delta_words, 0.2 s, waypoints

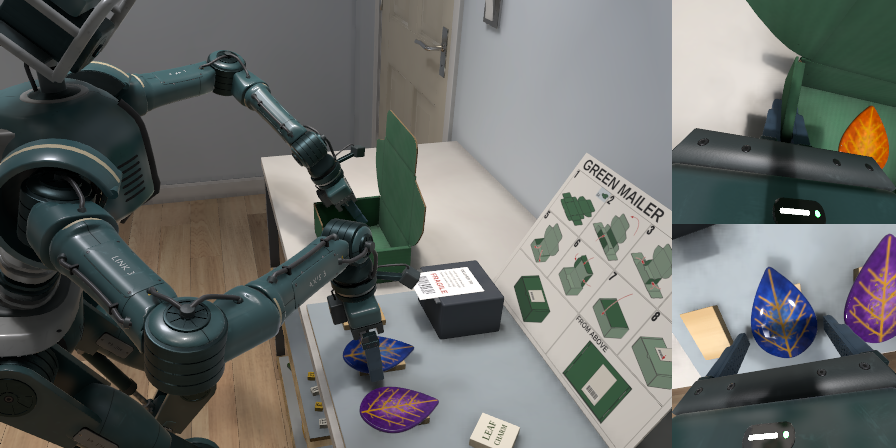R 48 662 767, 17 99 3, 20 0 -98, 104. L 52 672 1225, 53 84 11, 20 0 -98, 9. Base. Camera 1479, 0 49 87, 100 0 0

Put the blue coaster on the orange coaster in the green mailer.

R right 0 tipaway 0 L down 1 tipright 1 close 9 B500500500
